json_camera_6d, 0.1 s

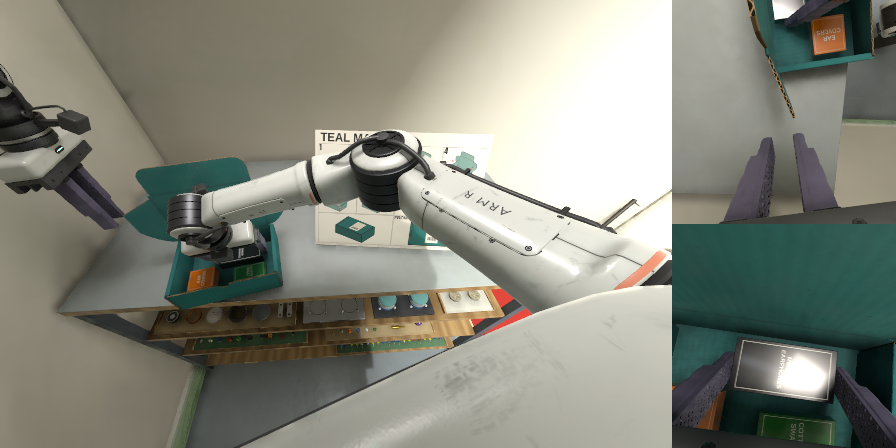R -250 77 590, -10 34 94, 97 -19 17, 108. L -472 -13 470, 1 69 73, 25 70 -66, 22. Base. Head -20 49. Camera 1320, 0 -66 -75
{"right": {"position": [-0.250, 0.077, 0.590], "rotation": [-0.236, -0.922, 0.307, 0.967, -0.190, 0.173], "gripper": 0.108}, "left": {"position": [-0.472, -0.013, 0.470], "rotation": [0.968, -0.187, 0.169, 0.253, 0.704, -0.664], "gripper": 0.022}, "base": [0.000, 0.000, 0.000], "head": [-0.352, 0.850]}

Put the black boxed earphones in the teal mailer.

{"right": {"position": [-0.250, 0.077, 0.590], "rotation": [-0.236, -0.922, 0.308, 0.967, -0.189, 0.172], "gripper": 0.121}, "left": {"position": [-0.472, -0.013, 0.470], "rotation": [0.968, -0.187, 0.169, 0.253, 0.704, -0.664], "gripper": 0.022}, "base": [0.000, 0.000, 0.000], "head": [-0.351, 0.850]}
